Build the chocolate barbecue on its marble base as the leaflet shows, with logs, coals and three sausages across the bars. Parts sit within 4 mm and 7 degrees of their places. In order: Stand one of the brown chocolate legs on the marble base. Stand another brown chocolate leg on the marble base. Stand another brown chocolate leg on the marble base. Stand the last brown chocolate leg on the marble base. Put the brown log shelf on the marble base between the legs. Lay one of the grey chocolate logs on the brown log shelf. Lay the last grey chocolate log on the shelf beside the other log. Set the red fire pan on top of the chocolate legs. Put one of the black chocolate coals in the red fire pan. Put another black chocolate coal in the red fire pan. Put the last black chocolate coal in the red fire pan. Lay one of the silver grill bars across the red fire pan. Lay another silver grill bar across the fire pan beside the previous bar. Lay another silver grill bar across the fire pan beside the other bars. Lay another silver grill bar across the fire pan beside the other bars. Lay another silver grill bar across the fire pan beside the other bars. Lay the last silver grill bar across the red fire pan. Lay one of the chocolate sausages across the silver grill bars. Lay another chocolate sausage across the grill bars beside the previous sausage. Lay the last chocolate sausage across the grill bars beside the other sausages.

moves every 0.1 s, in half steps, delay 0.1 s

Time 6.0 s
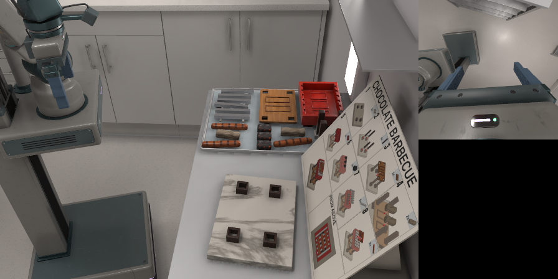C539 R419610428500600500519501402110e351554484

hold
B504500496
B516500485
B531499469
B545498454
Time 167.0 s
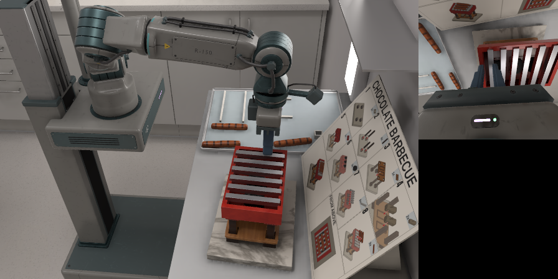C539 R525649422499600500483500401018e440586444

R543538585500484500517
R543552583500486500500
R540556582500488500500
R540558582500488500500
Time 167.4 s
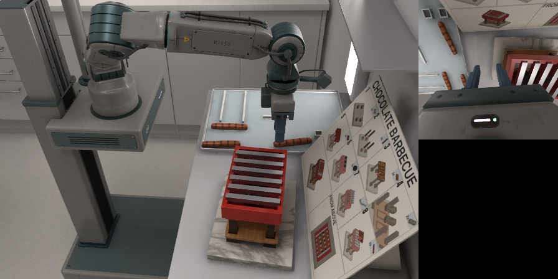C539 R535656441499600500495500400035e449587447

R540558582502488499500
R540558582502488499500
R539558578500488500500
R538560576500488500500
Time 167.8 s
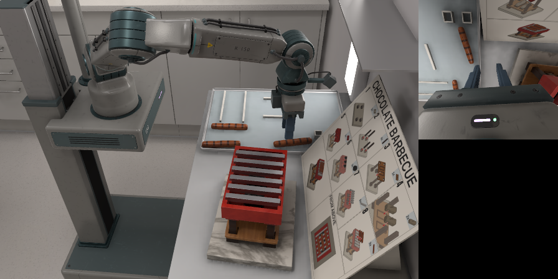C539 R542666455499600500502500400035e456590449

R531552564500488500500
R520538542500490500500
R510520522
R505508509
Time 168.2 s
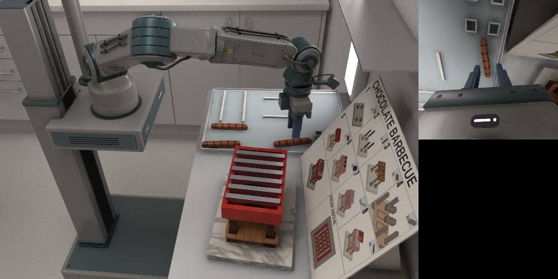C539 R548677468499600500510500401035e466595451

hold
hold
R499510498
R498520499
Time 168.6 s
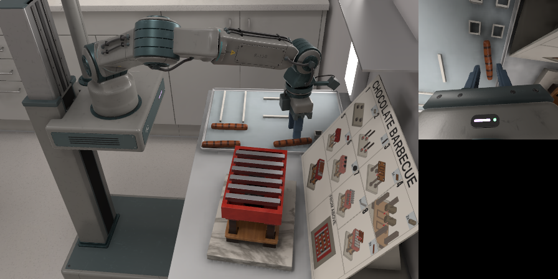C539 R549678469499600500511500401035e466596452

R498534499
R498538499
R500536500
R500528500500498500500
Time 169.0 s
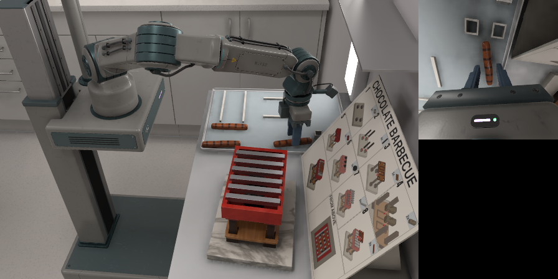C539 R548685469499600500511500401035e467598451

R500514500
hold
R500500500
R500500500500500500465
hold
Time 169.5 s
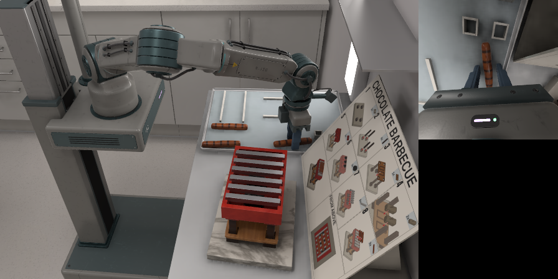C539 R548687469499600500512500401035e468600450

hold
hold
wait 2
R500484500
R499462498500498500500
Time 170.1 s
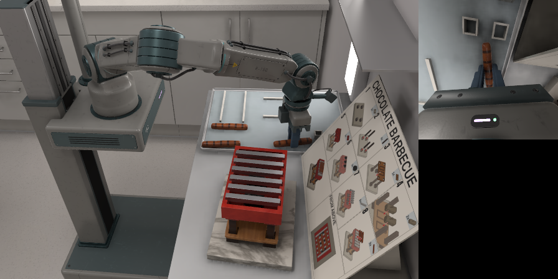C539 R548687469499600500512500401017e468600450

R499430496500488500500
R495406491500476500500
R493396483500468500500
R490400474500464500500
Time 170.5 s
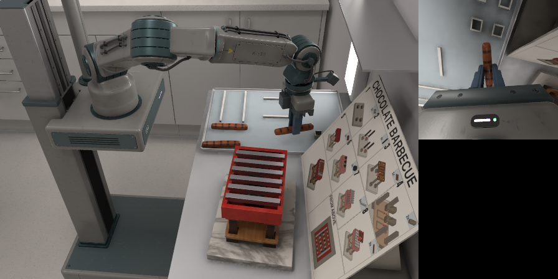C539 R548669467499600500526500403017e463593451

R488416464500462500500
R485430456500460500500
R483444447500460500500
R478456438500460500500
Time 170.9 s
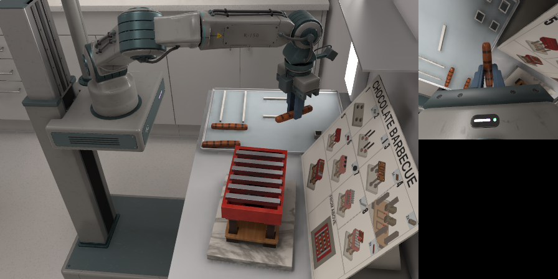C539 R545655460500600500549500413017e459590450

R476468430500462500500
R474476422500462500500
R472482416500460500500
R470486411498460501500
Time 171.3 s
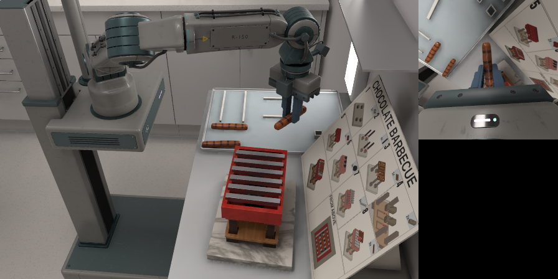C539 R540649445500600501571501429017e453591446

R467486407498462501500
R466486404500466500500
R465486398500468500500
R463488392498468501500
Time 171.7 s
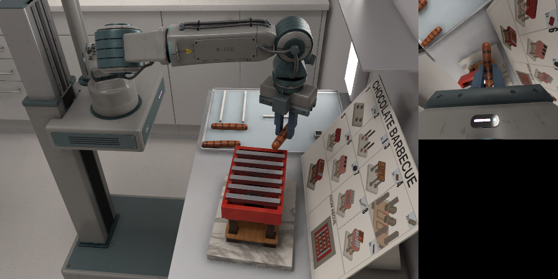C539 R532646423500600501588501453017e447595441

R464494396498466501500
R468500403500464500500
R475506428500470500500
R485512456498478501500
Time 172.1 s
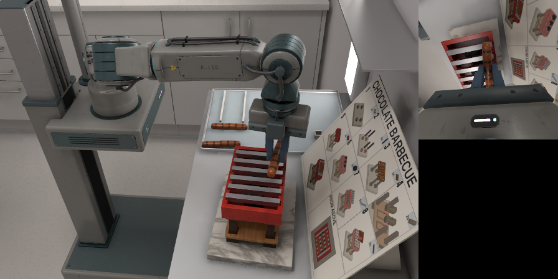C539 R526645405499600501596501473017e446599438

R493508481498488501500
hold
hold
hold
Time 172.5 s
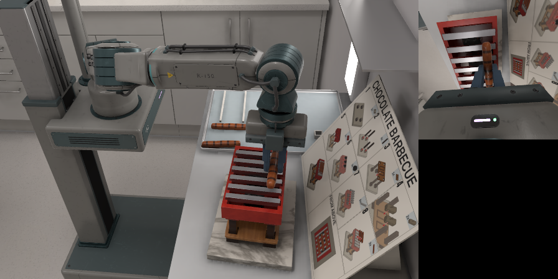C539 R525646401499600500598501480017e446601437

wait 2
R501510502
R501518502500498500500
R501522502
R501518502
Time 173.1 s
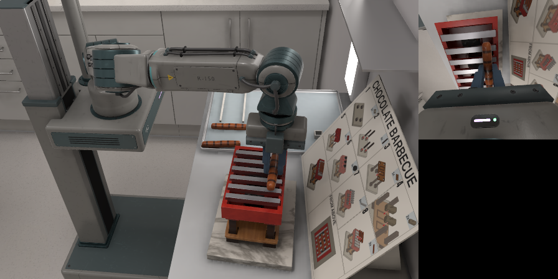C539 R525649401499600500598501480017e446602437

R501512502
R500506500500500500510
R500502500500500500508
R500502500
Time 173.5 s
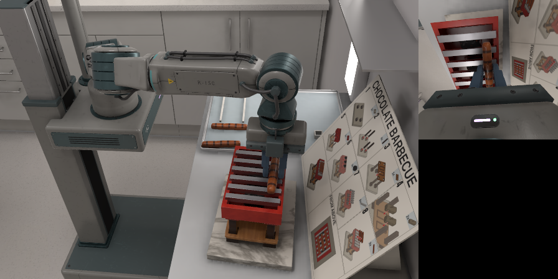C539 R525651402499600500598501481026e445603436

hold
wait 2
R500484500
R499468502500502500500
R495456520500514500500
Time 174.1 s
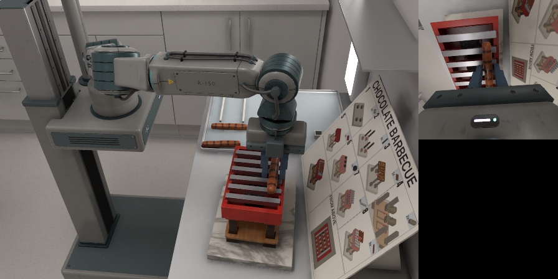C539 R525651402499600500598501481025e446603436

R491456540500526500500
R486472560500534500500
R482492576500536500510
R479512587500536500500
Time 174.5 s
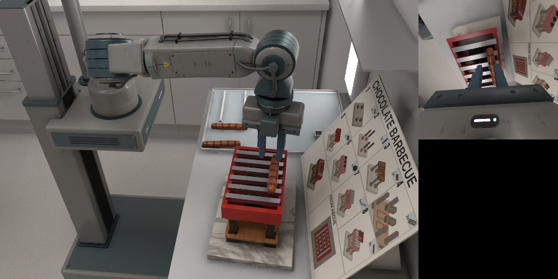C539 R523643409499600500594501466025e442596438

R479522593500536500500
R480528591502536499500
R482528582502536499500
R482530576502538499500
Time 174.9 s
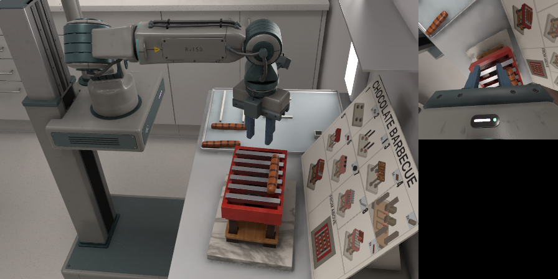C539 R519647429500600500580500440035e431588440

R482528574502538499500
R484528573502538501500
R484526573501536502500
R484526573500536500500
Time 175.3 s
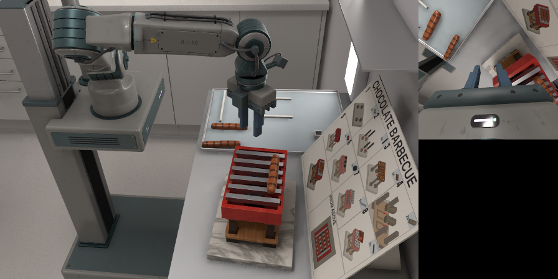C539 R516652442500600500564500423035e429584443

R483526571500538500500
R482528574502538499500
R483530578502536499500
R481534585500534500500
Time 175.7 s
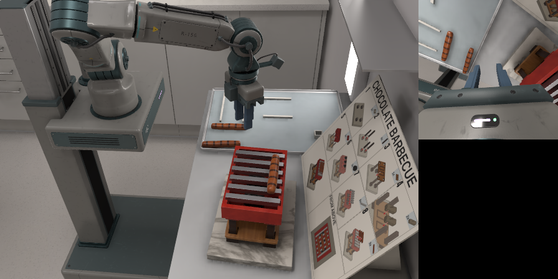C539 R512659459500600500538500408035e428576449

R479538593500536500500
R479544593500536500500e521476529
R479546587502536499500e527480528
R482548576502536501500e533482528
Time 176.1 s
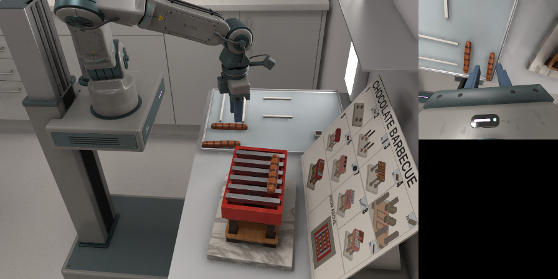C539 R508666476500600499517499401035e431571454

R486548566502536499500e535484529
R490542546500528500500
R493530527500520500500
R497516511
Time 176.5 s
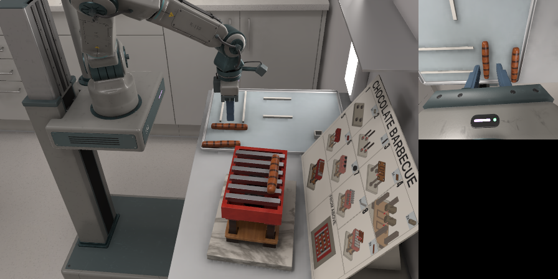C539 R505675489500600500493500400035e438568460

hold
hold
hold
R500510500
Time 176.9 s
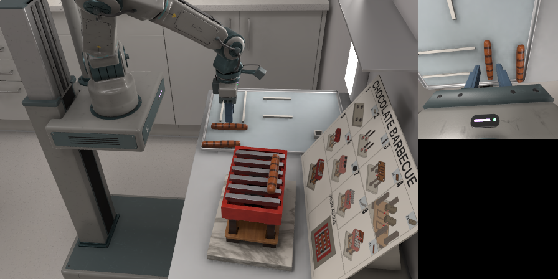C539 R505677491499600500489500401035e439568461

R498520499
R498534499
R497540497
R499536498500498500500
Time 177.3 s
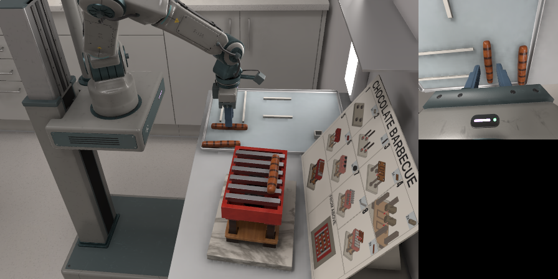C539 R504684490499600500489500401035e443571459

R500526500
R500514500
hold
hold
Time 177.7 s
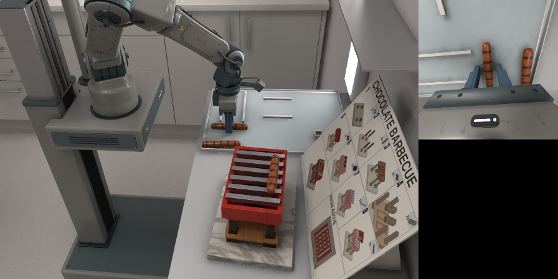C539 R504687490499600500490500401035e445572458

R500500500500500500465
hold
hold
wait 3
R499482498
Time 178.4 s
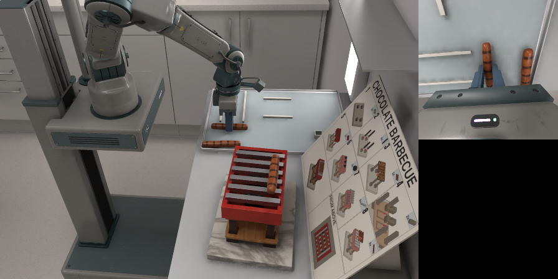C539 R504687490499600500490500401017e445572458

R500462494500496500500
R500438477500484500500
R499424459500470500500
R497422438500462500500
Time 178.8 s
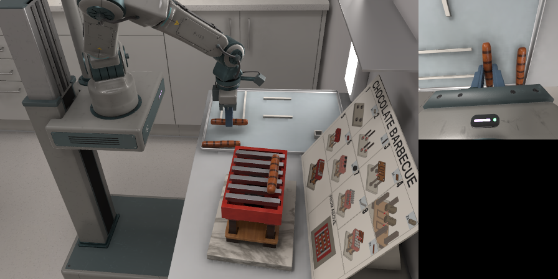C539 R504680489499600500494500400017e440570459

R493430425500460500500
R492442415500460500500
R491450409500460500500
R493458410500462500500
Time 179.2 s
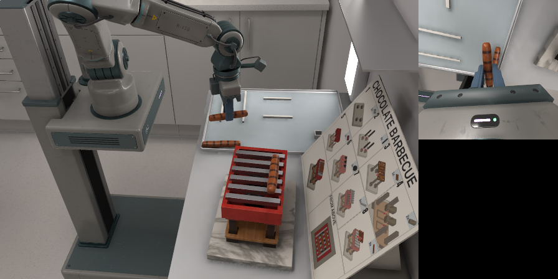C539 R503666474500600500521500402017e426571454

R495462416500462500500
R500466419498460501500
R502468420498460501500
R508468421498460501500
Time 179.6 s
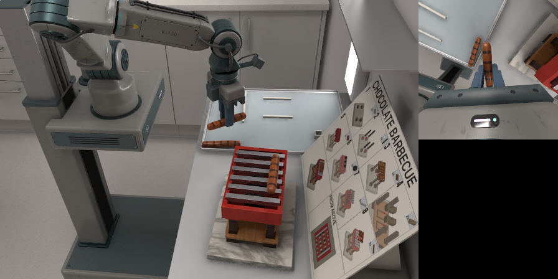C539 R502657456500600501548501412017e418576448

R513468421500460500500e500536471
R517468420500460500500e509538473
R521468419498460501500e516534477
R526466416498462501500
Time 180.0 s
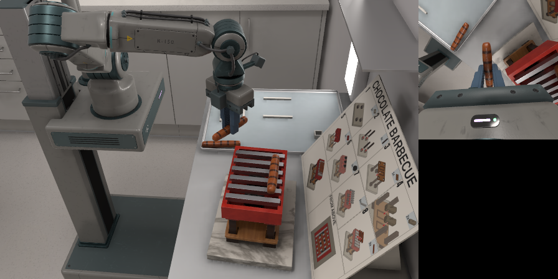C539 R504651440500600501571501429017e417583442

R531464412498462501500
R535468405500462500500
R536476402500460500500
R534492407498460499500
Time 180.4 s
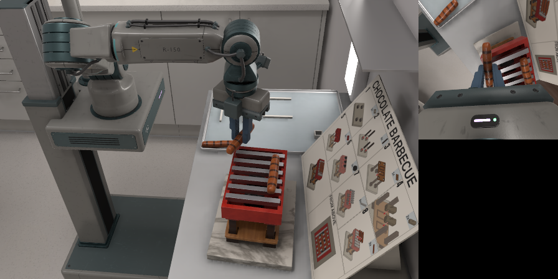C539 R510644422499600501587501451017e425590438

R528506417498462499500
R518518441498470499500
R511524466498480501500
R504518486498490499500
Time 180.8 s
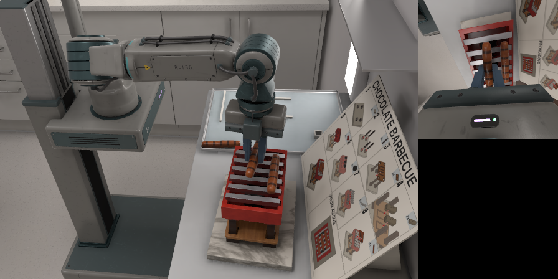C539 R516645404499600501597501477017e436598435

hold
R500500500500498500500
hold
hold
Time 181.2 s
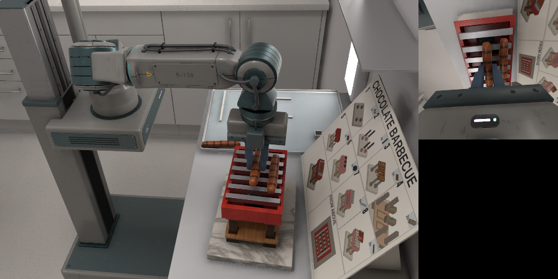C539 R516647403499600500598501480017e436599435

R500508500
R501518502
R502522501500498500500
R502520501
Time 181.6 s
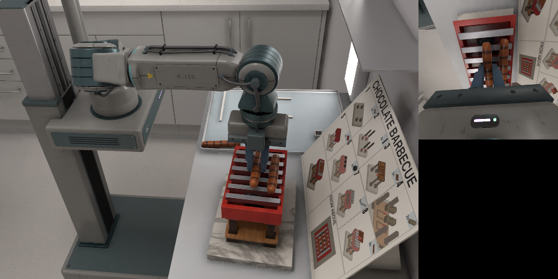C539 R516648403499600500598501480017e435600435

R500512500
R500506500500500500510
R500502500500500500508
hold
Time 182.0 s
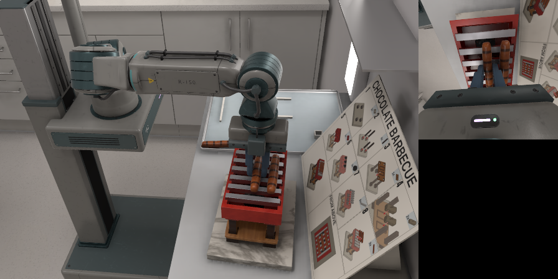C539 R517651403499600500598501481027e435601434

hold
hold
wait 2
R500484500
R499468502500502500500
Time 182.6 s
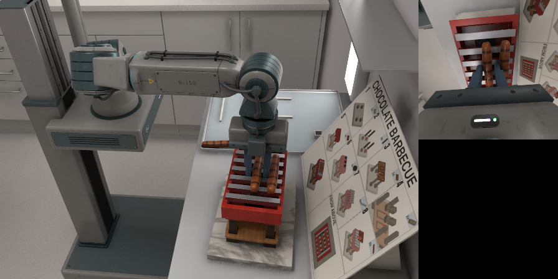C539 R517651403499600500598501481025e435601434

R492456517500514500500
R484456532500528500500
R474470547500536500500
R468492557500538500475
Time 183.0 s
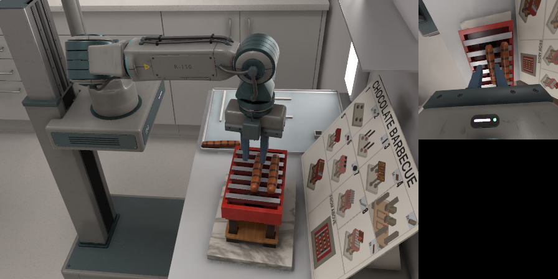C539 R515643408499600500595501469025e434596436

R463512569500538500500
R459522574500538500500
R458528572500538500500
R462532569502538499500
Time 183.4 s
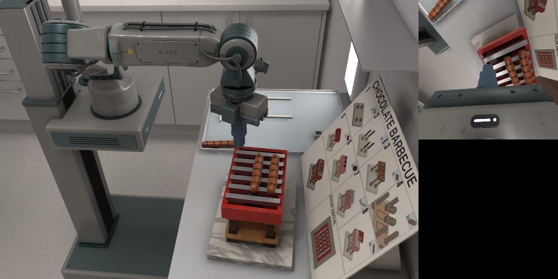C539 R507645422500600499583500444000e422589438

R469532565502538499500e464480512
R474530563502538501500e472482512
R480528560502538501500
R484530559502538499500
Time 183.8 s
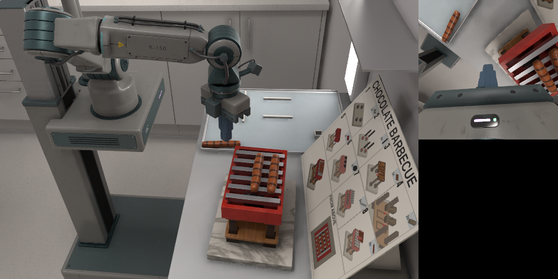C539 R501652435500600500565500424000e414584441

R486530560500538500500
R489530563500538500500
R495530564500538500500
R498534565502538499500
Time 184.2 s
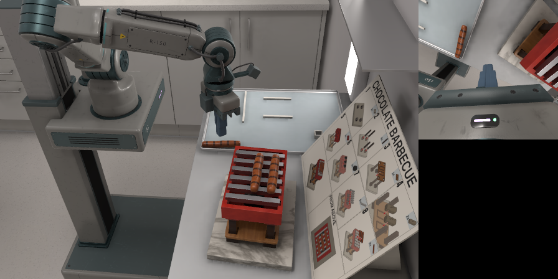C539 R498659449500600500538500408000e414577447

R500540573502538499500
R501548577500538500500
R500554573500538500500
R499558563500536500500e539492512
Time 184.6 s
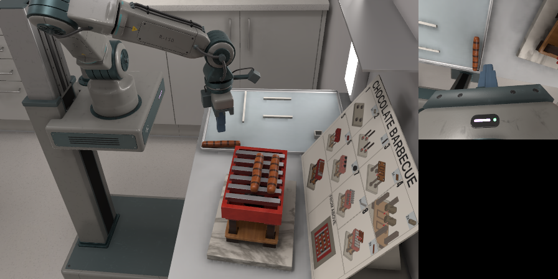C539 R498669464500600500512500401000e420572452

R498550542502528499500e532500503
R497538526502518499500
R499518511500510500500
R499506504
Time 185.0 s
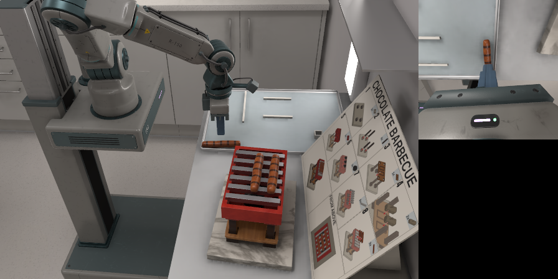C539 R498677471500600500498500400000e425572452

hold
hold
R498510499500498500500
R498520499
R498528499502498499500
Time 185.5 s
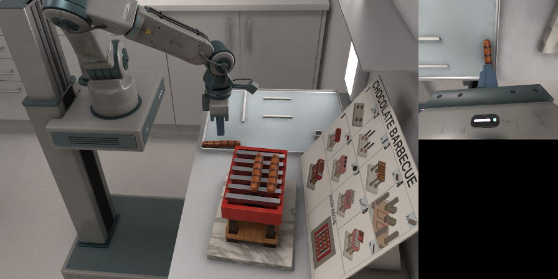C539 R498677471500600500497500400000e425572452

R498528499500498500500
R498526501500498500500
R501520502
R505512505
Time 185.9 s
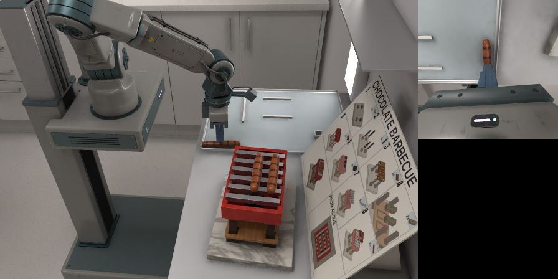C539 R497683470499600500499500400000e428575450

R509506508
R512506511
R509504510
R506496507
